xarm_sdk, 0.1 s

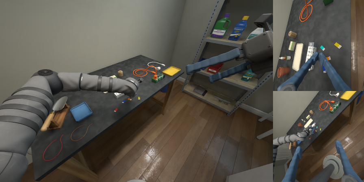R 420 -213 1255, 47 49 -73, 27 -87 -41, 124. L 668 92 940, 68 11 -73, -57 -54 -62, 0. Camera 104 5 1435, 76 5 -65, 6 -100 0
right.set_servo_cartesian([419.8, -213.2, 1254.6, -150.8, -33.2, 0.4])
right.set_gripper_position(850)
left.set_servo_cartesian([668.2, 91.8, 940.3, -139.6, -17.7, -60.8])
left.set_gripper_position(3)

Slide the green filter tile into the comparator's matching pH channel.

right.set_servo_cartesian([419.8, -213.2, 1254.6, -150.8, -33.1, 0.4])
left.set_servo_cartesian([688.4, 113.3, 950.4, -151.3, -20.4, -57.5])
left.set_gripper_position(0)
